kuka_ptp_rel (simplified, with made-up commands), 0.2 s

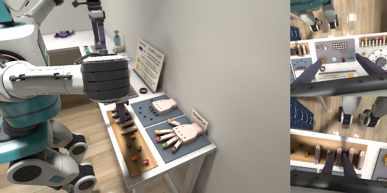R joints 107 45 -121 123 -90 68 -102, 367 -187 28, 0 0 -100, 6 100 0, 28. L joints 126 42 -100 105 -61 97 -117, 403 179 269, 0 0 -100, 0 100 0, 128. Torso joints 325. Base. Camera 214 -725 556, 37 72 -59, 89 -46 0

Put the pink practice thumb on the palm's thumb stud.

R: GRIP(0.0)
